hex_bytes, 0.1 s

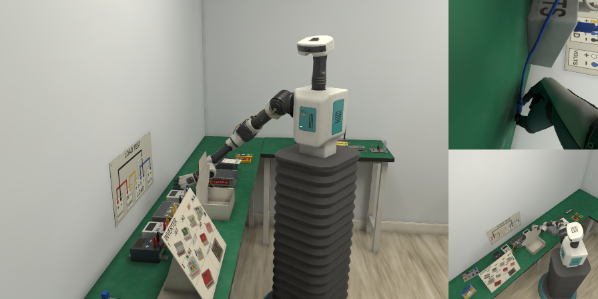R -283 909 2165, -68 54 48, -60 -4 -80, 9, tips 15 30 124, 15 64 125, 6 43 74, -10 40 66, -21 39 60. Base. Camera 920, 0 30 96, 100 1 0

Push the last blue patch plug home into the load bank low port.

80E8047ED7DA8007E8EAE800800800800800800800800800800800800800800800800800800
